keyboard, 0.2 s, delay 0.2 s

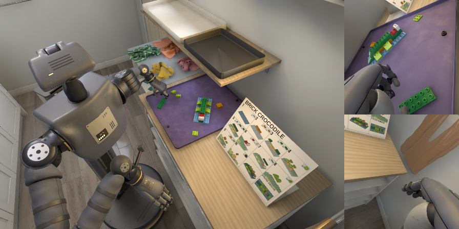R -118 804 298, 0 100 0, 92 0 -40, 96, tips 15 -12 123, 21 106 124, 4 106 125, -13 107 122, -28 104 102. L -141 916 986, 0 100 0, -92 0 39, 25, tips 16 -19 106, 17 -75 107, 6 -44 74, -10 -40 66, -21 -39 59. Base. Camera 976, -5 74 67, 100 7 0

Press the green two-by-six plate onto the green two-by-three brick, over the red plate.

L> x1
